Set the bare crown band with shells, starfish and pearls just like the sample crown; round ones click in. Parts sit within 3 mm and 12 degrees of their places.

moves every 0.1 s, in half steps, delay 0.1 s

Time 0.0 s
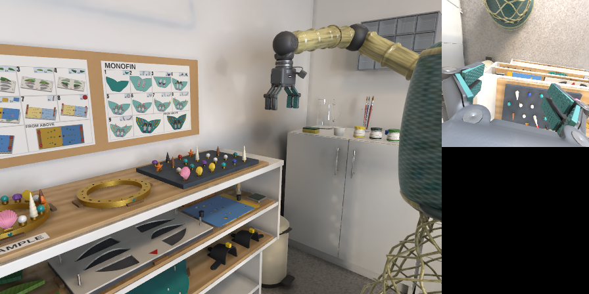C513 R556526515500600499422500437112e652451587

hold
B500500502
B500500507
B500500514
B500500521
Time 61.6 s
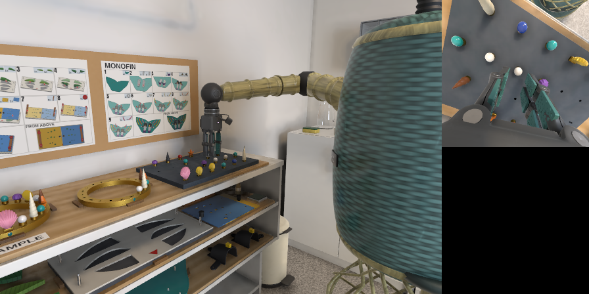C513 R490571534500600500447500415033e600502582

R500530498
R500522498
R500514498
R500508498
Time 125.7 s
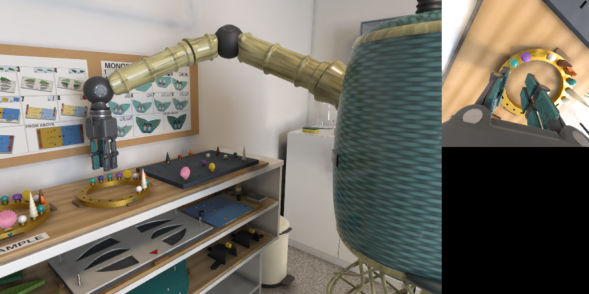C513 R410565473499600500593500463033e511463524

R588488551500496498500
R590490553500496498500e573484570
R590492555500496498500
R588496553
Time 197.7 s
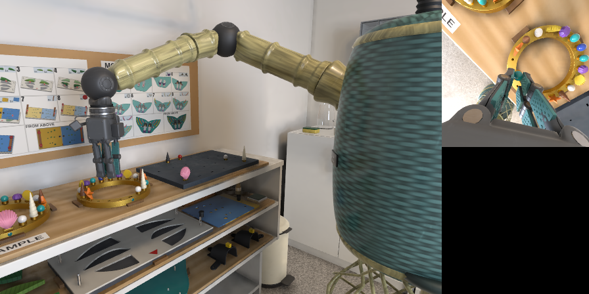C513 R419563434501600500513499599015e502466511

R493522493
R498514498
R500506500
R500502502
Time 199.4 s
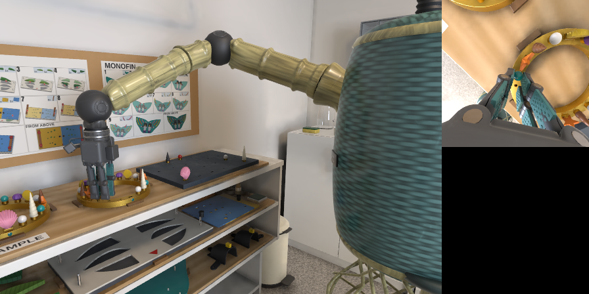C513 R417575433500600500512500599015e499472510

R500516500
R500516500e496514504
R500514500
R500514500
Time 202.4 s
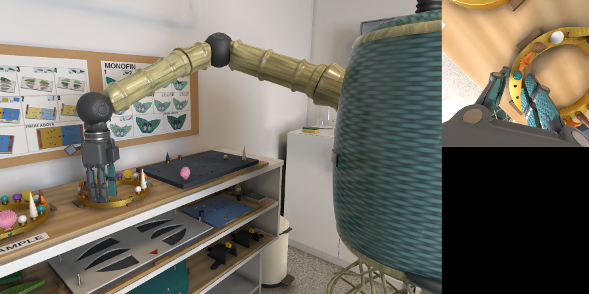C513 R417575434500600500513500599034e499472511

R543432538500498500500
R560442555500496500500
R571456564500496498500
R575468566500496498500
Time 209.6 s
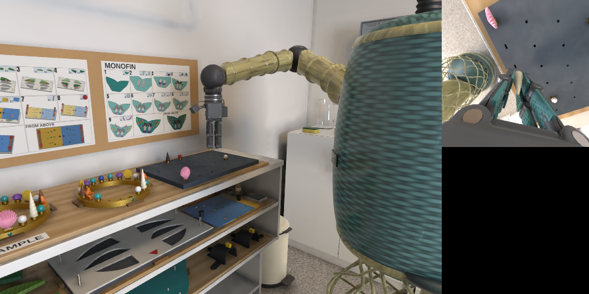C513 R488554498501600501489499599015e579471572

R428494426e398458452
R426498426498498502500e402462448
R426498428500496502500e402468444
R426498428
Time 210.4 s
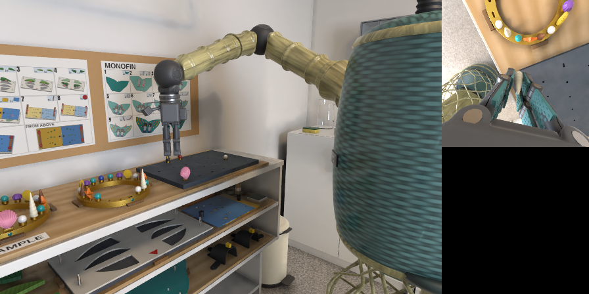C513 R456554465501600501485500599015e536458546

R426508426
R426508428
R425514430500498502500
R425516430
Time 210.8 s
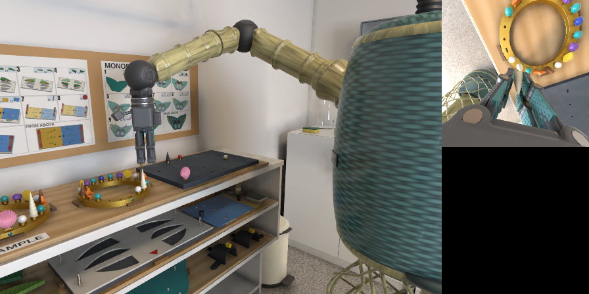C513 R439556449501600500483500599015e519458530

R431522432500498502500
R439530441
R455538458498498502500
R472542476
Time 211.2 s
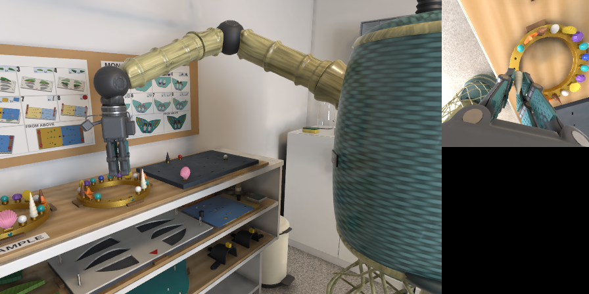C513 R427561437501600501482500598015e508462519

R487534491
R496524498
R500514500
hold
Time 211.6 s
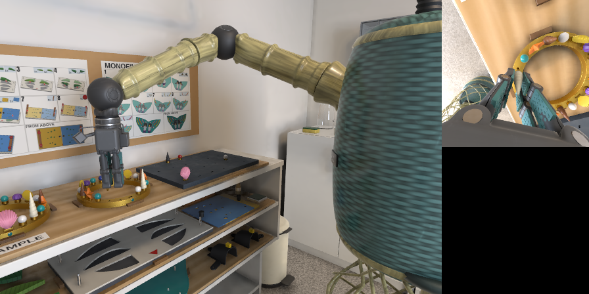C513 R425568434500600500482500598015e504466515

R500502502
hold
hold
hold
R500516500
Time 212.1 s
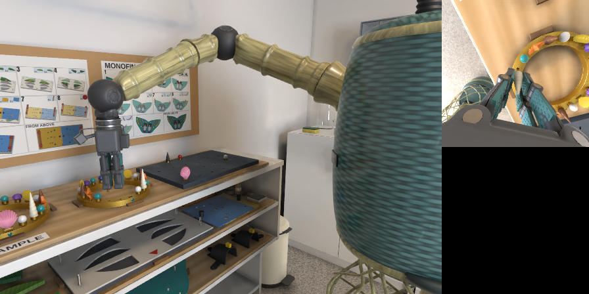C513 R425569435500600500482500598015e504467515

R500530500
R500532500
R500524500
R500516500
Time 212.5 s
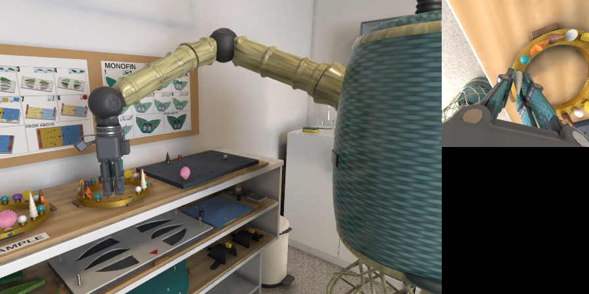C513 R425574435500600500482500598015e502469515

R500510500
R500506500
hold
hold
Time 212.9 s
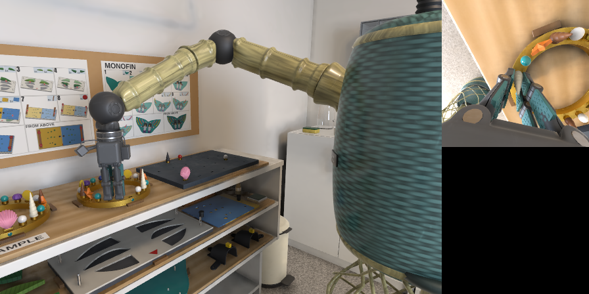C513 R425576435500600500482500598015e502470515

R500508500
R500516500
R500516500
R500516500
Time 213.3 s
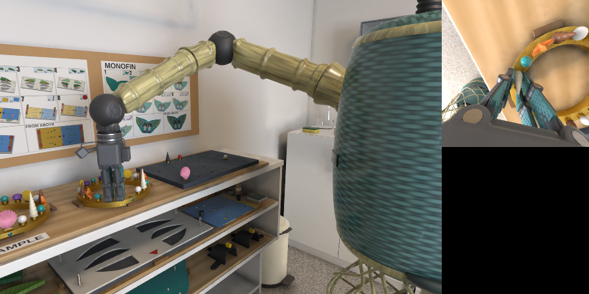C513 R425578435500600499482501598015e501471515

hold
hold
R500506500
R500498500
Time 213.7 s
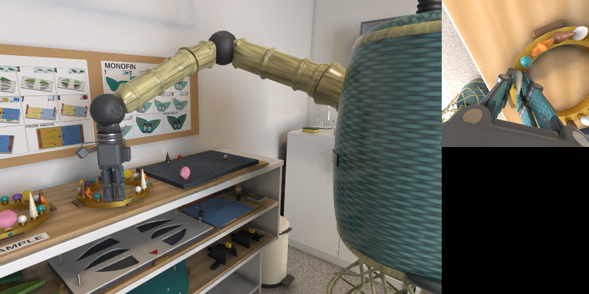C513 R425578435499600499482501598015e502471515

R500494500
R500492500
R500492500
hold
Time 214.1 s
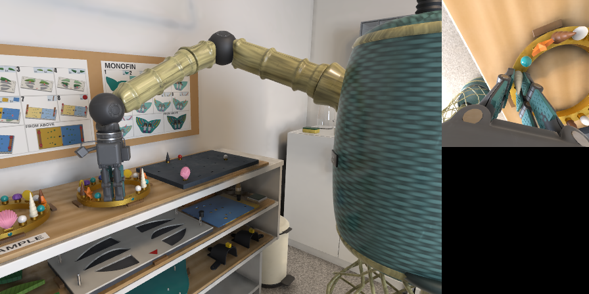C513 R425577435500600499482501598015e502471515

hold
hold
R500502500
R500508500
hold
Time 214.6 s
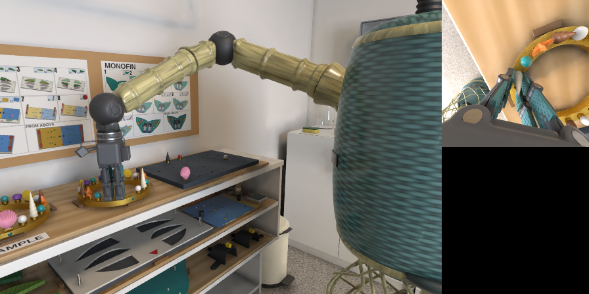C513 R425578435500600499482501598015e502471515

hold
hold
R500502500502500500518
hold
hold
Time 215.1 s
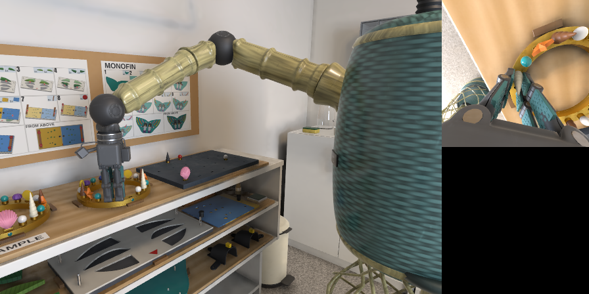C513 R425578435500600500482500598020e501471515

hold
hold
hold
R500478498
R502452498
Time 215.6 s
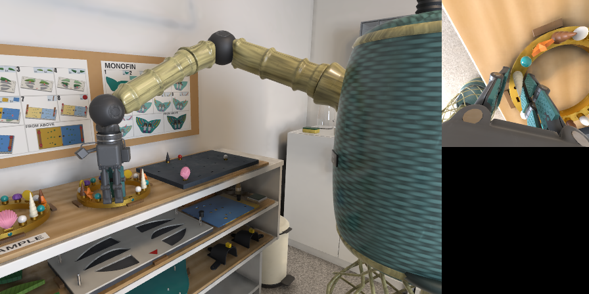C513 R425578435500600500482500598033e502470515

R502426500
R505412506e525468516
R527428532500498500500e541470539
R549454562500496500500
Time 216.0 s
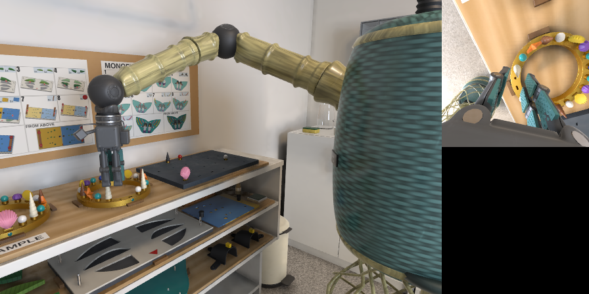C513 R426561436500600500482500598033e508463519

R560472579500496498500
R562482579500496498500
R562490579500496498500
R565492584500496498500
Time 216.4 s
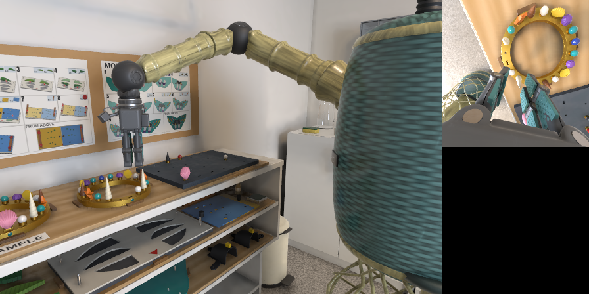C513 R439555453499600500479500598033e523460536

R565494584500496498500
R565498584500496498500
R563500583500496498500
R564500581500496500500
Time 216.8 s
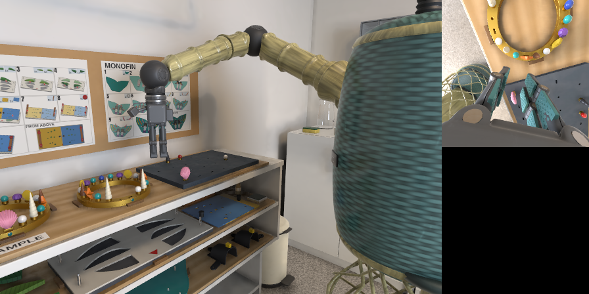C513 R451554469500600500476500597033e537461548

R564500581502496500500
R566500582502496498500e586530559
R564502581502496498500
R564504581500496498500
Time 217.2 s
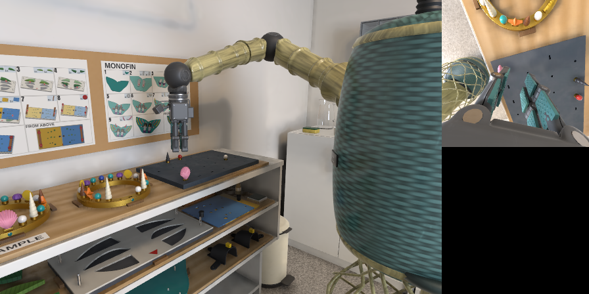C513 R467554490499600500473500596033e561468565

R564504581500496498500
R566506582502496498500
R564506581502496498500
R562508581500496498500
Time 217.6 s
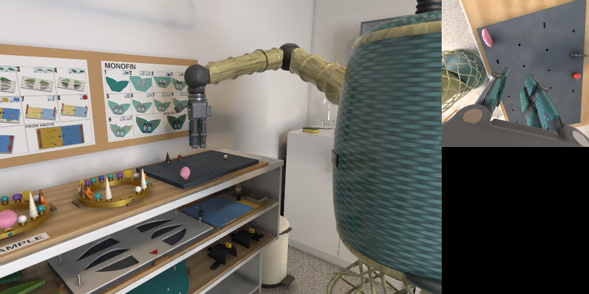C513 R479555506499600500470500596033e578475573

R562510581500496498500
R563512583502496498500
R562514581502496500500
R562518579502496498500
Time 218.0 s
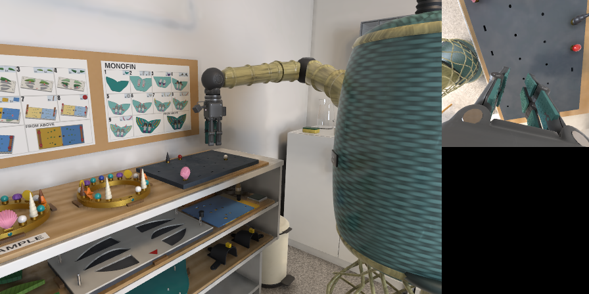C513 R495557527499600500467500594033e606494582

R558524575502496498500
R549530566
R536538547502498498500
R522542528
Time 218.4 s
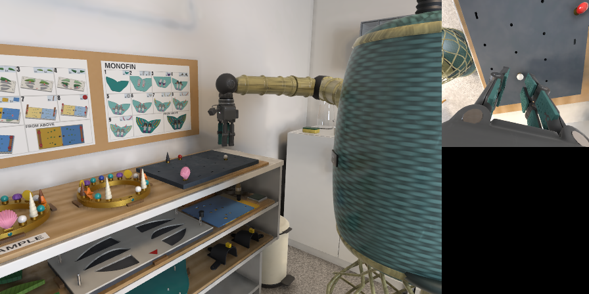C513 R506562541499600499465500594033e619509583

R509534513
R504522502
R502512498
R500506498
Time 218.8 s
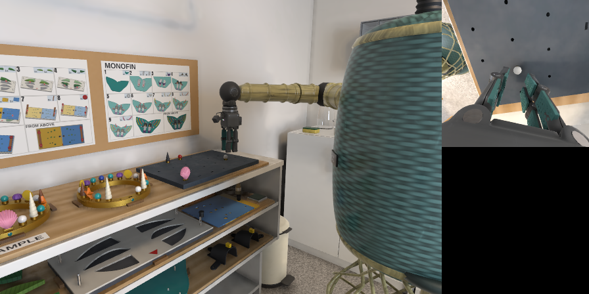C513 R509569545500600500464500593033e623514582

hold
hold
hold
hold
hold
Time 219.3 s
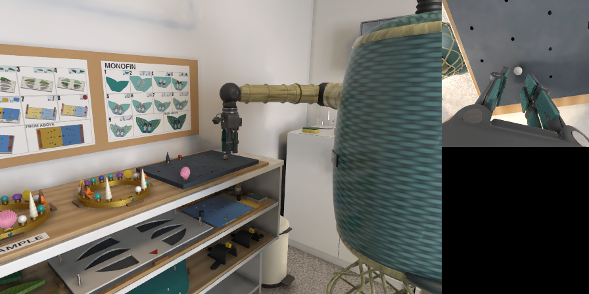C513 R509570545500600500464500593033e623514582

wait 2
R498512498
R498526498
R498530498
R498524498
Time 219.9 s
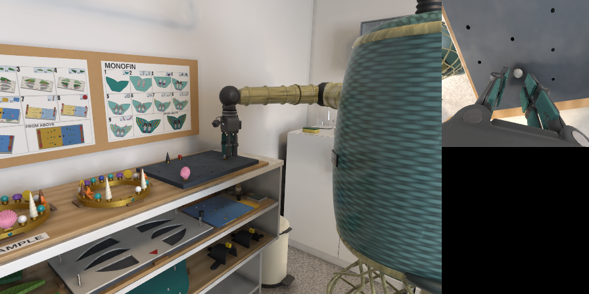C513 R509574545500600500464500593033e623514582

R500514498
R500508498
hold
R500500500
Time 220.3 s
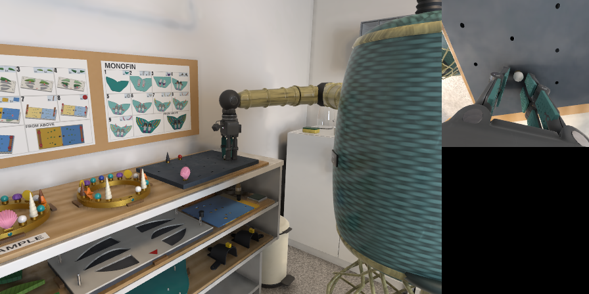C513 R509577545500600500464500593033e623514582

hold
hold
R500498498500500500467
hold
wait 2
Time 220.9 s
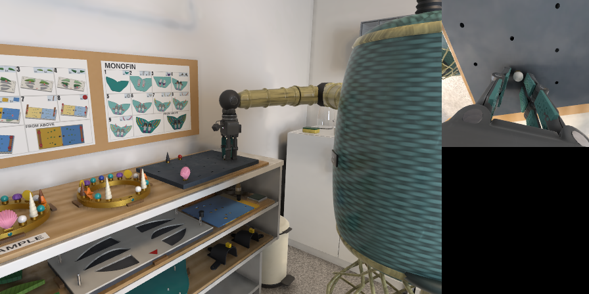C513 R509577545500600500464500593021e623514582

hold
hold
R500478498
R498454496
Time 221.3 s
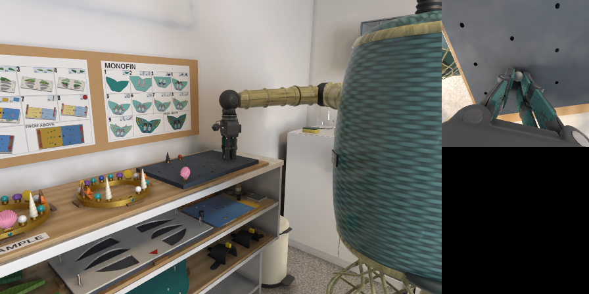C513 R509575545500600500464500593015e623514582

R488436479500498500500
R471428460
R457440438
R446456423500498500500e418414495
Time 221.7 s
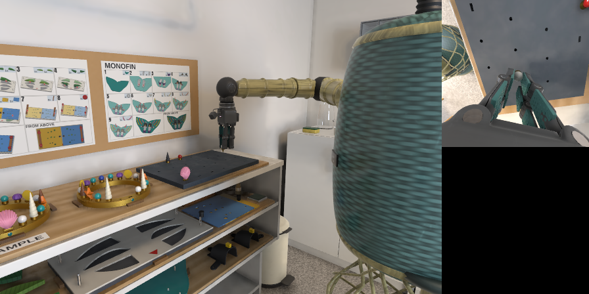C513 R503561537500600501464500593015e614502583

R443470417500496500500
R441478417498496500500
R439482417
R439484415498498502500
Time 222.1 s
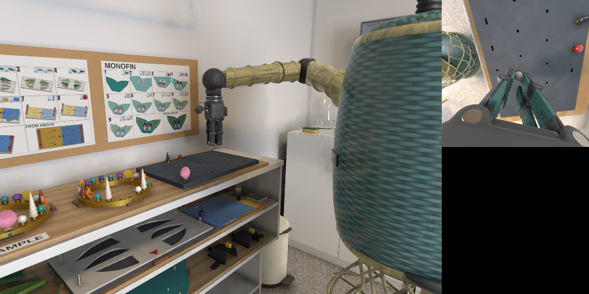C513 R490556518501600501461500592015e592483579

R439486415498496502500
R439490415
R439494415500496502500e403456458
R439494415
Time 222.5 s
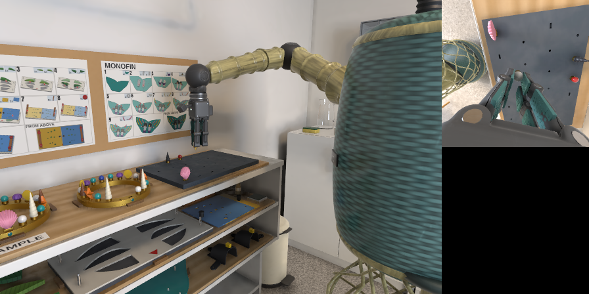C513 R476554499500600501459499591015e570470570

R439494415498498500500
R437496415498498502500
R437498415500496502500
R439500417
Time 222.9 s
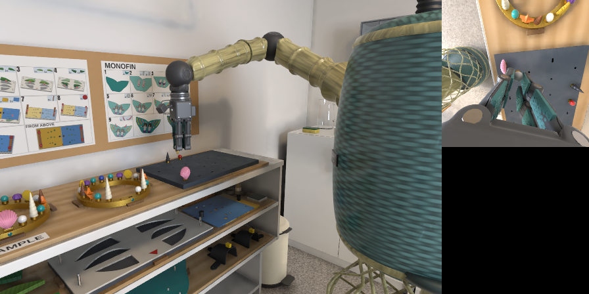C513 R464553483501600501457500590015e554464560

R439500417498498502500
R437502415498498502500
R437504415e419498435
R437506415500496502500
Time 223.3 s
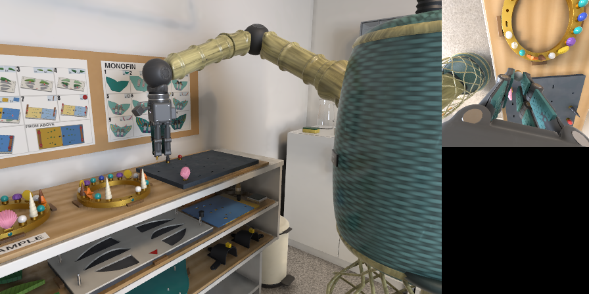C513 R450553464501600500456500590015e535459546

R439510417
R438512419500496502500
R442522423
R449532432498498502500
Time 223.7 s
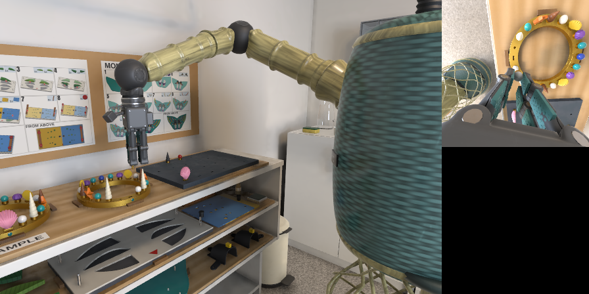C513 R435557444501600501453500588015e514460526

R467544459
R487550487
R498538498
R500524500
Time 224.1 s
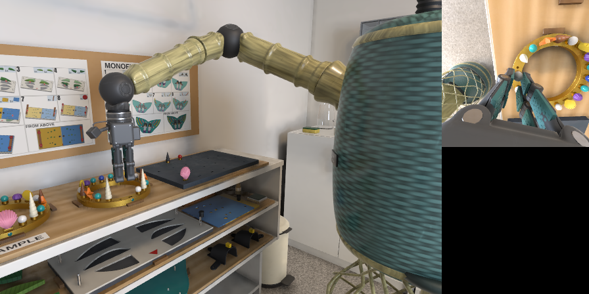C513 R431565438500600500453500588015e509464521

R500512498
R500506500
R500502502
hold
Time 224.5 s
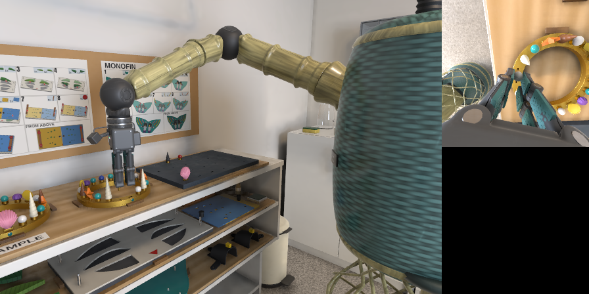C513 R431568438500600500452500588015e508466521

hold
R500512502
R500522502
R500526502
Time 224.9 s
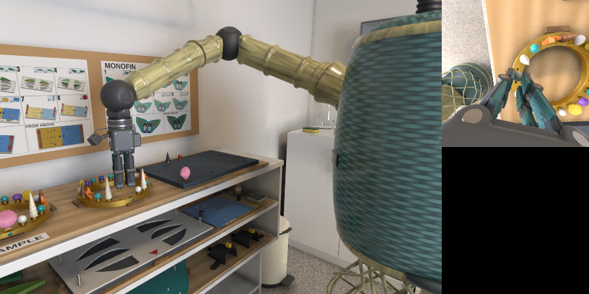C513 R431570438500600500452500588015e507467521

R500524502
R500520500
R500516500
R500510500
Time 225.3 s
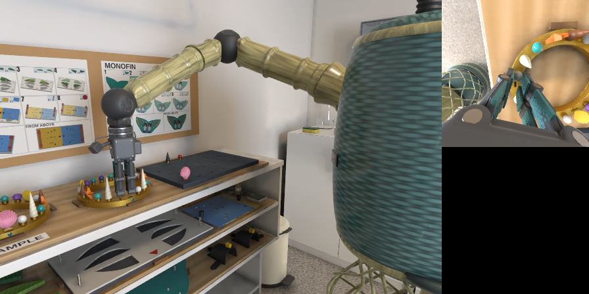C513 R431575439500600500452500588015e506469521

R500506500
hold
hold
hold
R500508500
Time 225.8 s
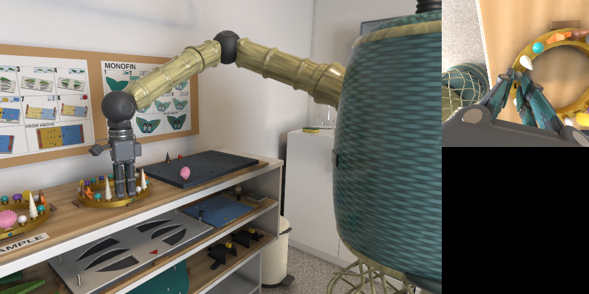C513 R431576439500600500452500588015e506470521

R500514500
R500516500
R500518500
hold
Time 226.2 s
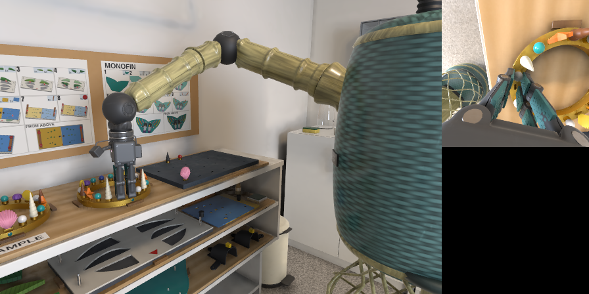C513 R431577439499600500452500588015e506470521

R500516500
R500506500
R500498500
R500494500
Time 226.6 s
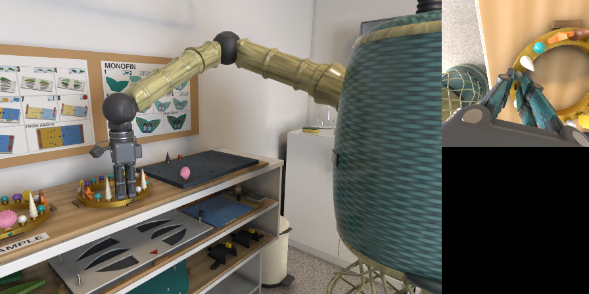C513 R431577438500600500452500588015e506470521

R500492500
R500492500
hold
hold
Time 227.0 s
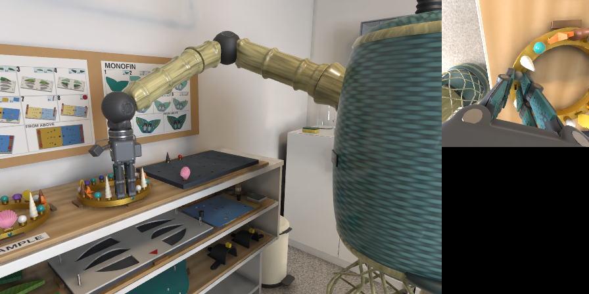C513 R431576439500600499453501588015e506470521

hold
R500504500
R500508500
hold
hold
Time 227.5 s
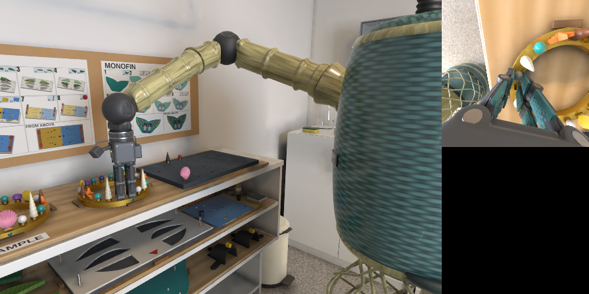C513 R431577439500600500452500588015e505470521

hold
R500502500500500498518
hold
hold
hold
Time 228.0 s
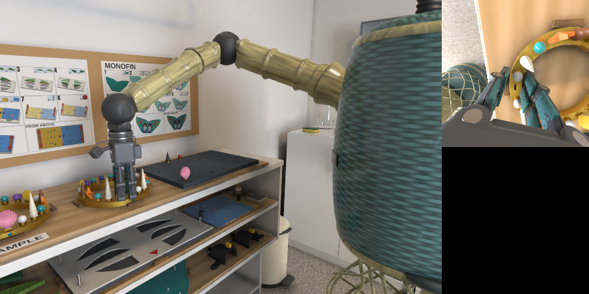C513 R431577439500600500452500588033e505471521

hold
hold
R500478500
R502454500
R509430507500498502500
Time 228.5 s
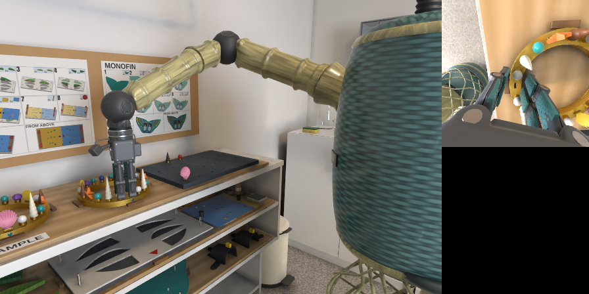C513 R431574439501600500452501588033e506470521

R522420520502496500500
R541430539502492500500
R558448557500486500500
R567466566500484498500
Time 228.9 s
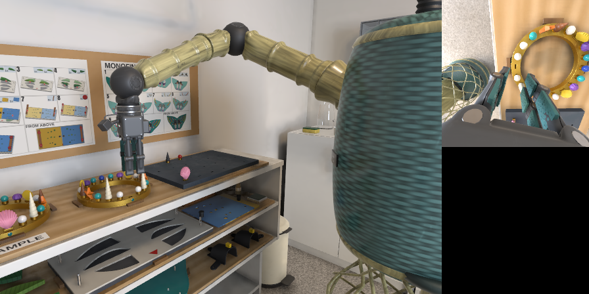C513 R439558447499600500447499585033e518461531

R571478568500484498500
R573488568500484498500
R574494572500484498500
R574500574500484498500e580520573
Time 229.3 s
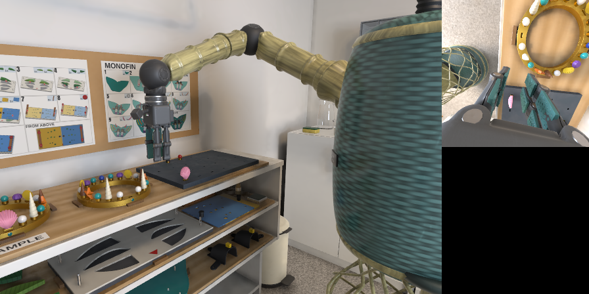C513 R453554460499600500438500578033e530460542

R572508572500484498500e581528571
R567518566500484498500
R560524557502486498500
R543534538502492498500
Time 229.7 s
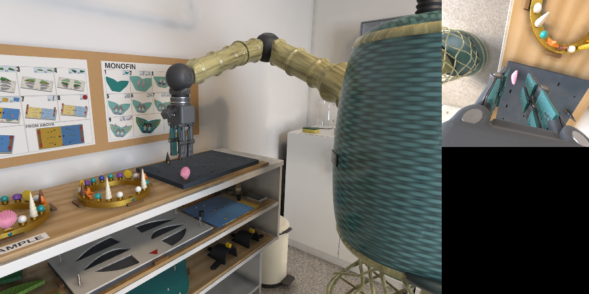C513 R469557476499600500429500571033e548465558

R524540520500496498500
R509534509
R502522502500498500500
R500510500
